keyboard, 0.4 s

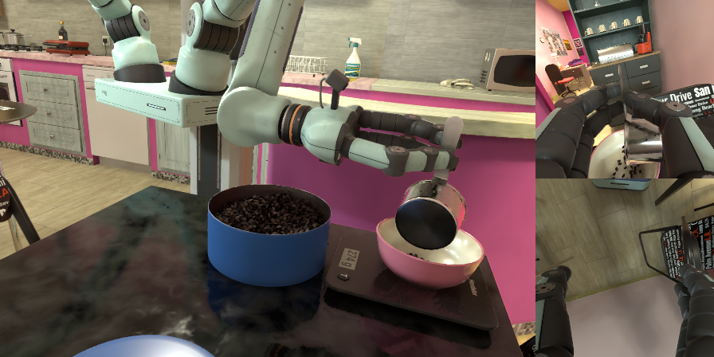R -674 99 744, 0 100 0, 74 0 -67, 152, tips 0 -92 177, 15 90 178, -15 90 178. L 221 114 444, 89 5 -45, -45 16 -88, 0, tips 0 8 176, 15 -11 177, -15 -9 178. Camera 1074, 2 33 94, 100 -6 0

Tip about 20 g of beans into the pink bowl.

L> d1 f1 w3 k2 j1
